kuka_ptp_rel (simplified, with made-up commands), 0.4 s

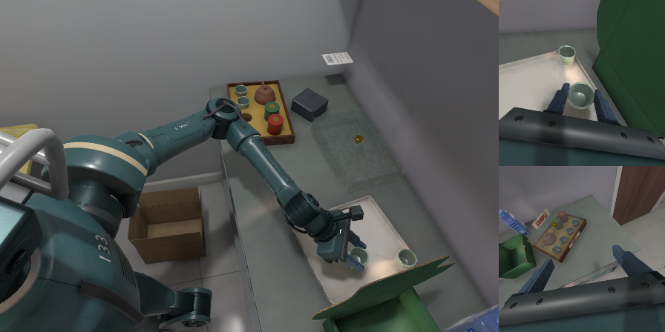R joints -8 89 26 132 -113 66 45, 455 -351 934, 77 2 -63, 3 -100 1, 110. L joints 67 53 -82 105 -146 47 57, 593 208 742, 75 -18 -64, -23 -97 1, 46. Torso joints 215. Base. Camera 333 -112 1479, -2 61 -79, 100 7 2

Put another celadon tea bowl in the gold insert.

L: PTP_REL {A1 1.01, A2 13.89, A3 1.55, A4 12.00, A5 -0.29, A6 6.33, A7 7.31}
L: GRIP(41.3)
